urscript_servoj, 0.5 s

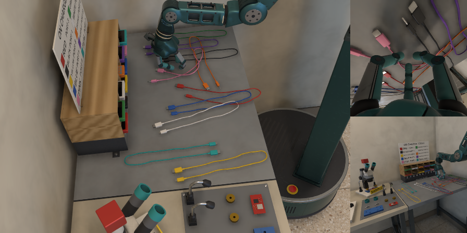R joints -28 25 71 8 -75 158, 468 206 28, -19 -23 -95, -62 -73 30, 24, tips 0 -20 153, 17 10 152, -17 10 153. Torso joints 696. Base. Camera -121 1105 1058, 35 -51 -78, -86 -50 -6
servoj([-0.4904, 0.4392, 1.2408, 0.1462, -1.3155, 2.7525])
rq_move(214)
set_thumb([0.000, -0.020, 0.153])
set_index([0.017, 0.010, 0.152])
set_middle([-0.017, 0.010, 0.153])
set_torso([0.696])
set_base([0.000, 0.000, 0.0000])

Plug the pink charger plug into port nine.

servoj([-0.4906, 0.4592, 1.3908, 0.1405, -1.4887, 2.7775])
set_index([0.017, 0.010, 0.153])
